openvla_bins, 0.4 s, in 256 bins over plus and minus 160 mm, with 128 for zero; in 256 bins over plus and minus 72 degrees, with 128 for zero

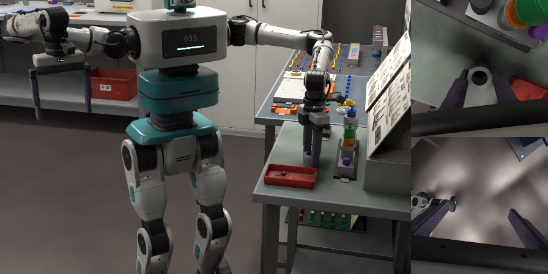R -398 -72 1611, 1 93 37, -89 17 -42, 128. L 338 69 1836, 1 93 37, 29 35 -89, 46. Base. Camera 771, -1 -93 -37

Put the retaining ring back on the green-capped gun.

128 128 128 128 128 128 255 128 102 117 128 120 125 71 128 128 128
